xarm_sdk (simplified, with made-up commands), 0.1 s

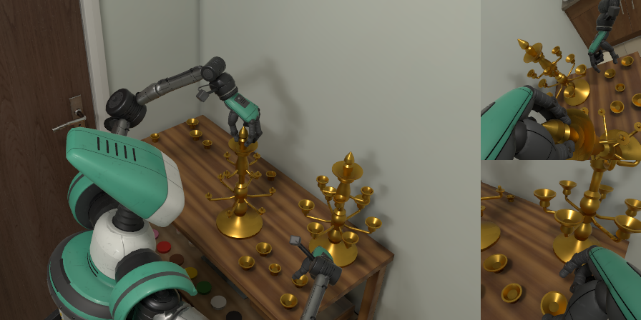R 534 -121 78, -22 45 -86, 88 48 3, 38, tips 15 11 125, 15 83 125, 6 44 74, -10 40 66, -21 39 60. L 488 185 331, 1 0 -100, -63 78 -1, 19, tips 16 -28 124, 25 -62 125, 6 -63 125, -10 -40 63, -21 -39 57. Base. Camera -166 -1066 1336, 36 71 -61, 90 -44 4
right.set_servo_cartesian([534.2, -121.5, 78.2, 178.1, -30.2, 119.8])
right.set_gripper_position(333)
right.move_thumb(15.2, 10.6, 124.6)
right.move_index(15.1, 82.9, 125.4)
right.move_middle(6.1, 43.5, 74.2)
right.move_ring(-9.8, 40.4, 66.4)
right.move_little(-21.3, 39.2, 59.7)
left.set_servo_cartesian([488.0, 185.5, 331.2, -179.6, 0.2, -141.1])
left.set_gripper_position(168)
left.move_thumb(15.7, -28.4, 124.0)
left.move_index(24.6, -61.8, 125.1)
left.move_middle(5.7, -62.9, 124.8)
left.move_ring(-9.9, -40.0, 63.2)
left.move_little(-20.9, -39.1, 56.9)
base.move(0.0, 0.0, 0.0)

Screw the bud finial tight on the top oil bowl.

right.set_servo_cartesian([534.5, -121.6, 78.0, 178.2, -30.2, 119.8])
right.set_gripper_position(331)
right.move_thumb(15.2, 10.5, 124.6)
right.move_index(15.2, 82.9, 125.4)
right.move_middle(6.1, 43.5, 74.3)
right.move_ring(-9.8, 40.5, 66.4)
right.move_little(-20.9, 38.5, 59.6)
left.set_servo_cartesian([489.2, 185.1, 331.8, -179.6, 0.2, -149.6])
left.set_gripper_position(35)
left.move_thumb(19.2, -62.5, 109.3)
left.move_index(20.6, -43.8, 118.1)
left.move_middle(5.7, -44.9, 116.8)
left.move_ring(-9.9, -40.0, 60.2)
left.move_little(-19.9, -39.1, 54.9)
base.move(0.0, -0.1, 0.0)
